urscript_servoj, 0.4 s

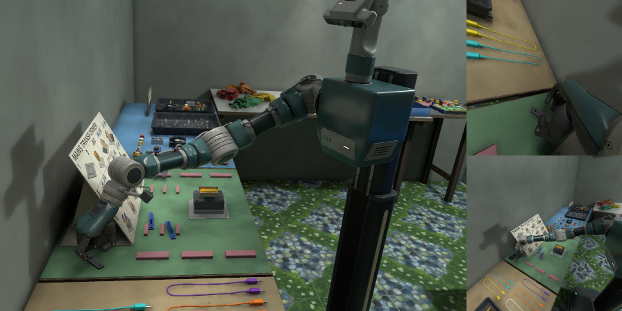R joints 58 13 -42 46 44 -55 -6, 755 -86 30, 1 -1 -100, 92 40 0, 15, tips 17 26 106, 17 68 107, 6 44 74, -10 40 66, -21 39 60. Torso joints 695. Base. Camera 897 803 644, -47 -81 -35, -88 48 7
servoj([1.0168, 0.2228, -0.7403, 0.7973, 0.7734, -0.9569, -0.1090])
rq_move(216)
set_thumb([0.017, 0.026, 0.106])
set_index([0.017, 0.068, 0.107])
set_middle([0.006, 0.044, 0.074])
set_ring([-0.010, 0.040, 0.066])
set_little([-0.021, 0.039, 0.060])
set_torso([0.695])
set_base([0.000, 0.000, 0.0000])

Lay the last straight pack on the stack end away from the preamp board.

servoj([1.0207, 0.2279, -0.7483, 0.8016, 0.7802, -0.9591, -0.1046])
rq_move(215)
set_index([0.017, 0.069, 0.108])
set_middle([0.006, 0.043, 0.075])
set_torso([0.689])
set_base([0.000, 0.000, -0.0002])
